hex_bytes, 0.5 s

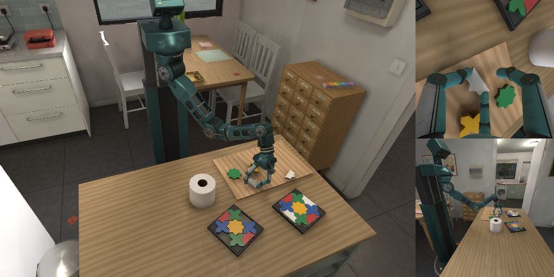R 222 873 760, -40 88 -26, -84 -24 48, 55, tips 0 -36 153, 30 17 152, -33 19 153. Base. Camera 908, 2 64 77, 100 -3 0

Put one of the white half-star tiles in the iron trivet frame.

8078037F0800800800C9A80084F7E77A97C77E48587CC7E5800800800
